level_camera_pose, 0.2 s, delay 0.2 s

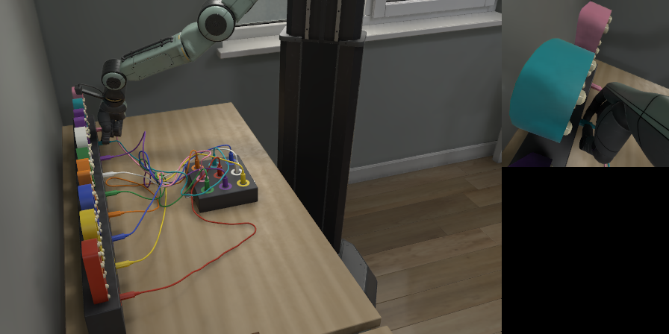R -473 793 1389, -15 92 -37, -19 34 92, 0, tips 17 43 128, 24 67 131, 8 54 76, -14 52 67. Base. Camera 840, 0 53 85, 100 1 0
R382698597485592463481534592000t500500500i500500500m500500500r500500500 B500500500

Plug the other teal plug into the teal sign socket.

R381698597484591463480534592000t502505498i501495498m500500499r500501499
